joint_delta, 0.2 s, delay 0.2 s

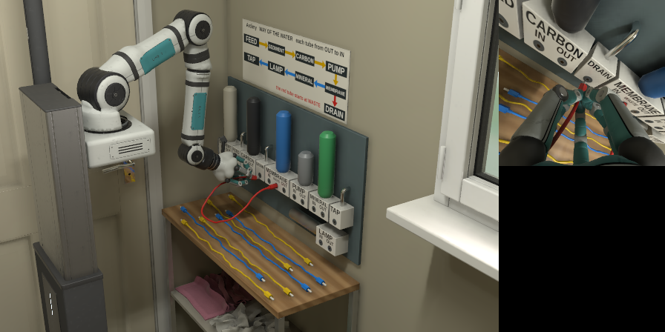R joints -12 62 127 10 -68 110, 575 67 1010, 86 1 -51, -15 -95 -27, 3, tips 0 -6 143, 5 2 142, -1 9 144, -10 9 147, -9 -9 146. Torso joints 945. Base. Camera -578 -1834 1956, 48 79 -38, 85 -52 -1

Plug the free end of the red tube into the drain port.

R505501501496495500533t500525479i469507469m483467464r528467459l537520461
